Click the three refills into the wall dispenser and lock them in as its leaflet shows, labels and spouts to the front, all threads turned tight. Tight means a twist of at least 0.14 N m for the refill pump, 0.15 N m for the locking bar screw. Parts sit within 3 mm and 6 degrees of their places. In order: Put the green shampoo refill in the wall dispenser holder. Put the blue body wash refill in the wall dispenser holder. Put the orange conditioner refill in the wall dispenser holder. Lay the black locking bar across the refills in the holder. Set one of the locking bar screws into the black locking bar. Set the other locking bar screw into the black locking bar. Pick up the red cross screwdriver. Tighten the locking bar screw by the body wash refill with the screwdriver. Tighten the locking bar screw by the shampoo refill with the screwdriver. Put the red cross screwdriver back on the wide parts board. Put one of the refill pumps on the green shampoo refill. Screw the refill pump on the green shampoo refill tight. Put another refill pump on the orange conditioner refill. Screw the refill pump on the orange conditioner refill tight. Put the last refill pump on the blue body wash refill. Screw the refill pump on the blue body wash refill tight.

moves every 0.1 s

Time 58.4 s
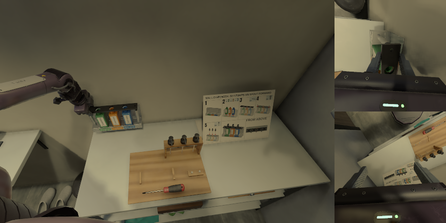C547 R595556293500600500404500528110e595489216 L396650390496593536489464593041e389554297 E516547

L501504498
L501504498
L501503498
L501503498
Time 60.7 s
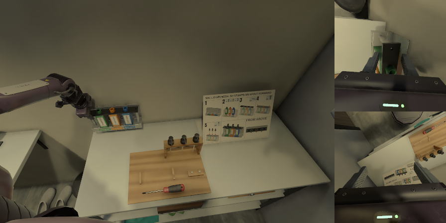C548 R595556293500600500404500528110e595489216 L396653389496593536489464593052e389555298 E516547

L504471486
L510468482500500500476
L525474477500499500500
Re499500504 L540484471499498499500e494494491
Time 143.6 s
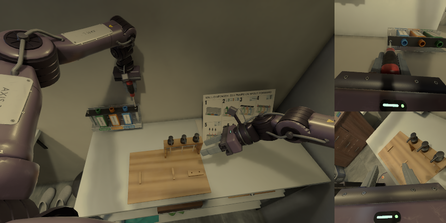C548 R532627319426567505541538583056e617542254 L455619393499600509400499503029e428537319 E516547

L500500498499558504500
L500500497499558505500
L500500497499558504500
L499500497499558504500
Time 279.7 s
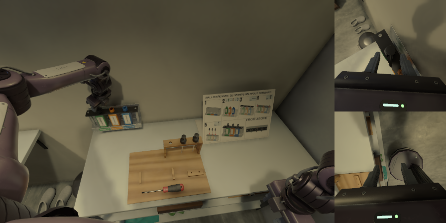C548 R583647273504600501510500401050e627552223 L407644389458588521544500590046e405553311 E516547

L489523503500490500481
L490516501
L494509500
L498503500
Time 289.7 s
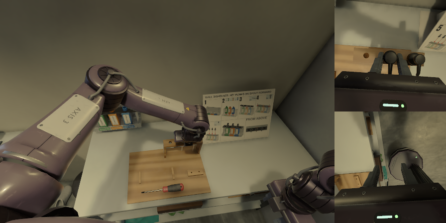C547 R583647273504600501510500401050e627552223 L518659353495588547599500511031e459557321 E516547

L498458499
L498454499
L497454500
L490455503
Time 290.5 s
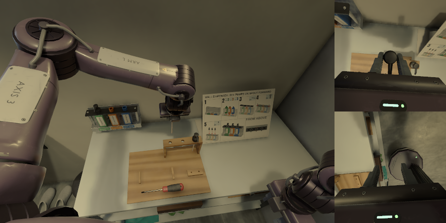C547 R583647273504600501510500401050e627552223 L500625361495588547599500511031e440533320 E516547

L445484522
L446486522500501500500
L446486521500501500500
L446487520500501501500
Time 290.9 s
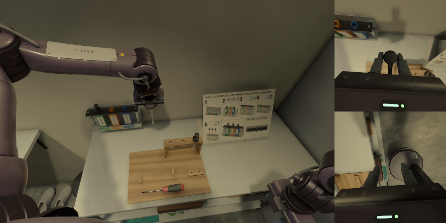C547 R584646273504600501510500401050e627552223 L477619371496588547600500509031e417532315 E516547

L446487521500501501500
L445488522500501500500
L445489522501501500500
L445490521501501500500
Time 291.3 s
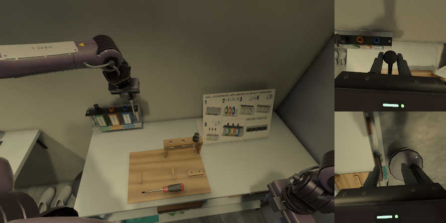C547 R584646273504600501510500401050e628552223 L453614381497588547600500507031e400534305 E516547

L445491521500501500500e477506482
L448493520500501500500e483506486
L452495519
L459498516
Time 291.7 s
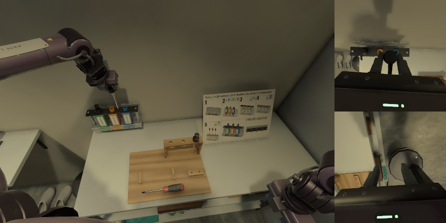C547 R584647273505600501510500401050e628552223 L431612390497588547600500506031e391537298 E516547

L467500512
L478503507
L487505504
L495503501
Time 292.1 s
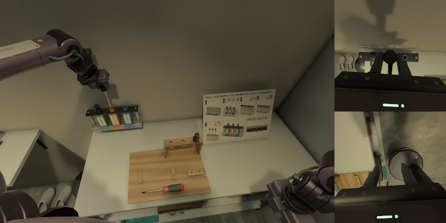C547 R584647273505600501510500401050e628552223 L422614394497588547600500506031e389539296 E516547

hold
L501498498500501500500
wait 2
L500499499
hold
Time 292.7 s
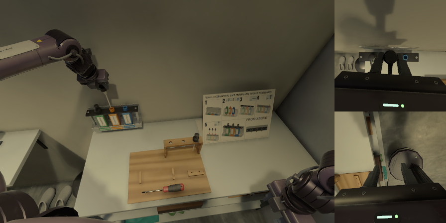C547 R584647273505600501510500401050e628552223 L422614394498588547600500505031e389539296 E516547

L501504498
L503511498500502501500
L503519498
L501526498e502511504
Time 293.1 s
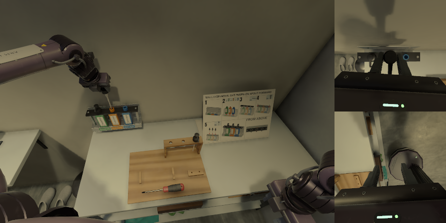C547 R584647273505600501510500401050e628552223 L423619394498588547600501504031e389541297 E516547

L500530498
L500531498
L501530499
L500529499
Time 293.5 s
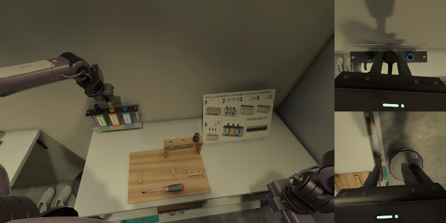C547 R584647273505600501510500401050e628552223 L423633394498588547600501504031e391545299 E516547

L500526498
L501522498
L500516498
L500510498
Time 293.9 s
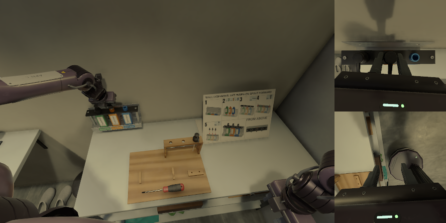C547 R584647273505600501510500401050e628552223 L423643394498588547600501504031e392549301 E516547

L500505498
L500501499
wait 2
L500499498
hold
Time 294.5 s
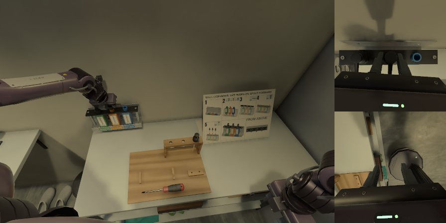C547 R584647273505600501510500401050e628552223 L423645394498588547600501504031e392549301 E516547

L501499498
hold
L501499498
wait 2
L499501498500501501500
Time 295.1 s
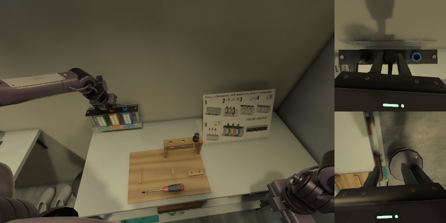C547 R584647273505600501510500401050e628552223 L423645393498588547600501503031e392549301 E516547

L499503498
L499504499
L500504499e501507502
L500504499e501507502
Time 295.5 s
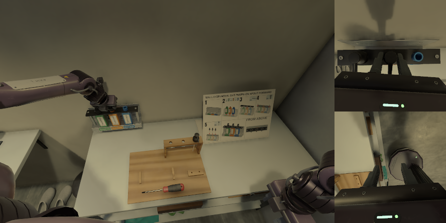C547 R584647273505600501510500401050e628552223 L423648393497588547600502503031e392551301 E516547

L500504498e502504503
L500504498e503502504
L500505498e504501504
hold
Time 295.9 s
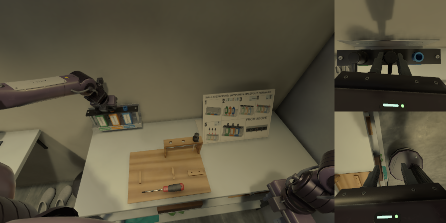C547 R584647274504600501510500401050e628552224 L422648394497588548600501503031e392552302 E516547

hold
hold
hold
L500504498499514499500
L501502499499529499500
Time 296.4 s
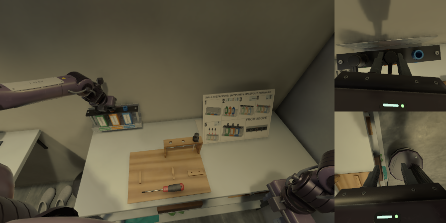C547 R584647274504600501510500401050e627552224 L422648394505588547599501488031e391552301 E516547

L501502499499539499500
L501501498499543500500
L502501498500543500500
L502500498500539500500
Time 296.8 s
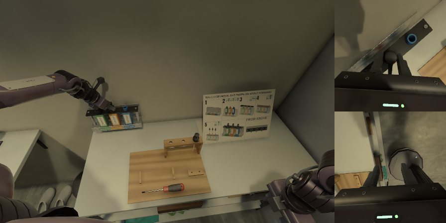C547 R584647274505600501510500401050e628552223 L423648394532588535574500432031e391551301 E516547

L502500498500528500500
L501500498500517501515e511505511
L501500498500509500500
hold
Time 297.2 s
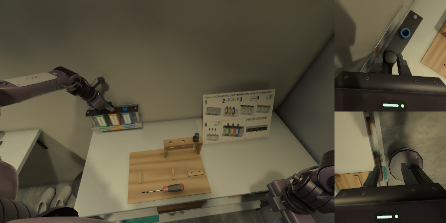C547 R584647273504600501510500401050e628552223 L423648393539588527556500417031e395552304 E516547

hold
hold
hold
L500496498
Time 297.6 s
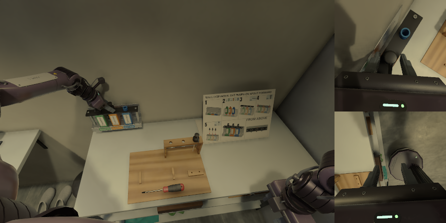C547 R584647273505600501510500401050e628552223 L423648393539588526556500417046e395552304 E516547

L496486495
L491476491501499501500
L489471488500492500500
L491473487500482500500
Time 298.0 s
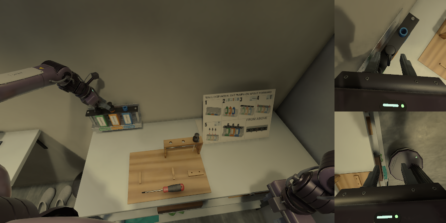C547 R584647273505600501510500401050e628552223 L419638390536588530564500423046e389549298 E516547

L498481489500465500500
L506490490500451500500
L510495493500447500500
L512498497500447500500
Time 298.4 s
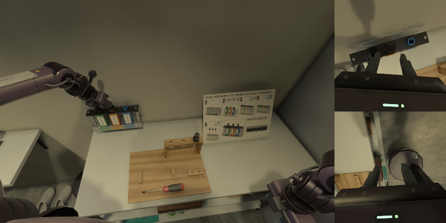C547 R584647274505600501510500401050e628552224 L422634387507588546599500484046e383550290 E516547

L513499500500447500500
L511500502500448501500e538494541
L509501505500447501500
L507502507500444500500
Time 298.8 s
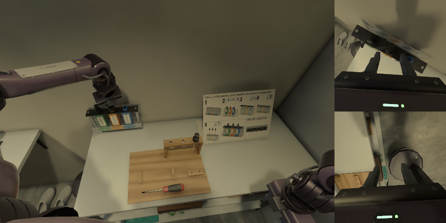C547 R584647274505600501510500401050e628552223 L426635388471588537580500561046e398548306 E516547

L503510507500450500500
L496520508500462500500
L490524506500476500500
L487523504500489500481
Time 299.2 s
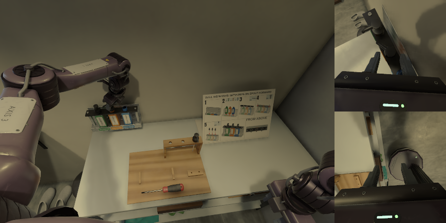C548 R583647273504600501510500401050e627552222 L424644392457588519541501591046e419555318 E516547

L489517502
L493509500
L497504500
hold
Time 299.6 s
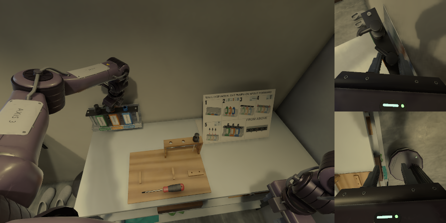C547 R584647273505600501510500401050e628552223 L422648393457588519540500592031e422558319 E516547

hold
hold
hold
hold
L500499498500517500500
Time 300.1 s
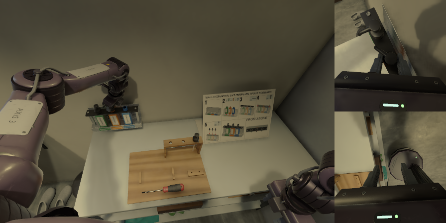C548 R584647273504600501510500401050e628552222 L421648393457588519540500592031e422558318 E516547

L500499499500535500500
L500499499500546500500e455484478
L501500499499552500500
L501500498499555500500
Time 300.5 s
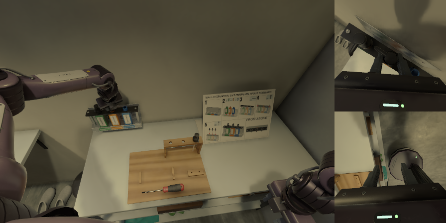C547 R584647273504600501510500401050e628552223 L422648394477588541588500548031e401552309 E516547

L502500498499556500500
L502500498499556500500
L502500497500555500500
L502500497500552500500
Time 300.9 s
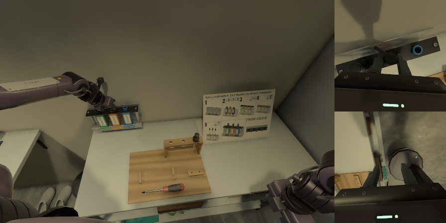C547 R584647273505600501510500401050e628552223 L423648394516588544594500466031e391551299 E516547

L501500497500546501500e509504510
L501499497500534501500
L500499497500520500500
L500499497500510500500
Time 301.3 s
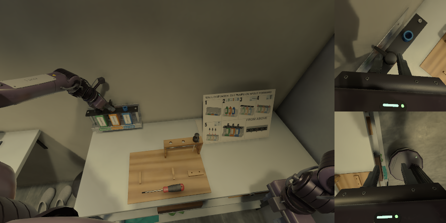C548 R584647273505600501510500401050e628552223 L423648393537588530564500423031e394552302 E516547

L500499497500504501515
hold
hold
hold
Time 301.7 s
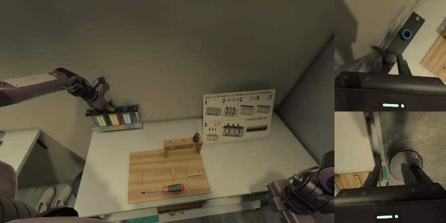C548 R584647273505600501510500401050e628552222 L423648393537588529561500421038e394552303 E516547

hold
hold
L500499500501497500500
L500500500500482500500
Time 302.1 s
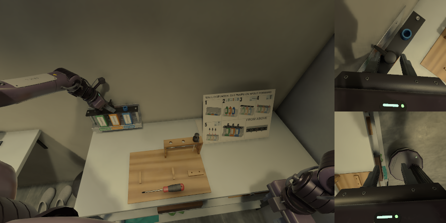C547 R584647273505600501510500401050e628552223 L423648393536588530563501422046e394552303 E516547

L499499499500466500500
L499498499500455500500
L499498499500448500500
L499499499500445500500
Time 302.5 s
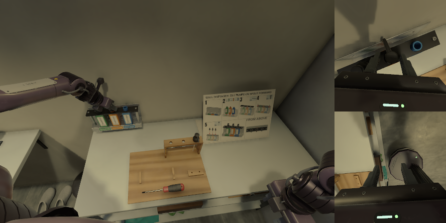C547 R584647273505600501510500401050e628552223 L423648394511589545597500476046e390553299 E516547

L499499500501444501500
L499499500500445501500
L499499499500446500500
L499499498500448501500
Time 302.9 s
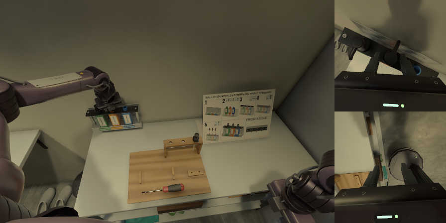C547 R584647273505600501510500401050e628552223 L422648394474588539583500556046e402557309 E516547

L499499497500453501500
L500499496500465500500
L499499496500479500481
L499498497500490500500
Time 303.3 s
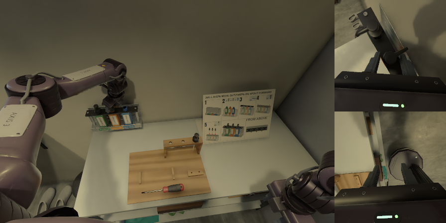C548 R583647273504600501510500401050e627552222 L421648393457588520543500590046e418561317 E516547

L499499498500496500500
hold
hold
hold
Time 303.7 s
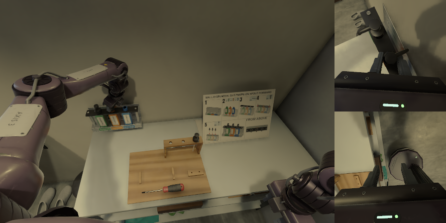C547 R584647273504600501510500401050e628552223 L422648393457588518539500592031e421561318 E516547

hold
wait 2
L499499499500518500500e483492495
L500500499500536500500
L500500500500547500500
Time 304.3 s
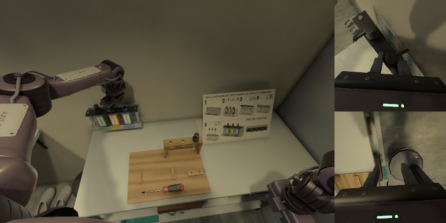C547 R583647273504600501510500401050e627552222 L421648393463588530563500578031e410558314 E516547

L500500499499553500500
L501500499499555500500
L501500499500556500500
L502500499500557500500
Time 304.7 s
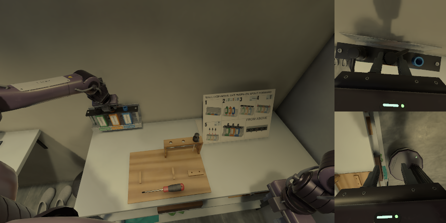C547 R584647273505600501510500401050e628552223 L423648394497588547600500507031e392555301 E516547

L502500498500556500500e492496492
L502500498500553500500
L502500498500547501500
L501500498500534501500
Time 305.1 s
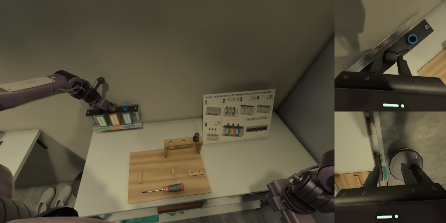C547 R584647274505600501510500401050e628552223 L423648394532588535574500433031e392553301 E516547

L501499498500520500500
L501499498501510500500
L501499498500504501515
hold
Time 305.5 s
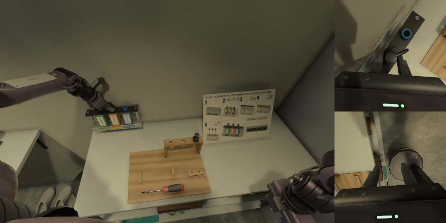C547 R584647273505600501510500401050e628552223 L423648393538588528560500420031e394553303 E516547

hold
hold
hold
L500499498501500500500
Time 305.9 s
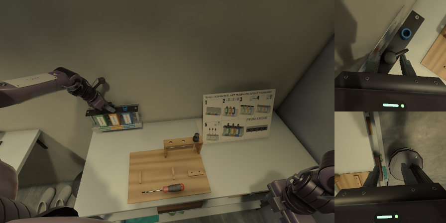C547 R584647273505600501510500401050e628552223 L423648393538588528560500420046e395553303 E516547

L499497498
L495487495
L491476492500498500500
L489471489500492500500
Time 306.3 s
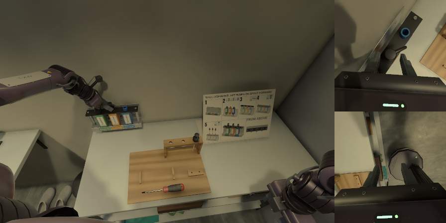C548 R584647273505600501510500401050e628552222 L421643391537588529561500421046e391551300 E516547

L492472487500483500500
L499481488500466500500
L506490490500451500500e489500484
L510495493500446500500e502497503
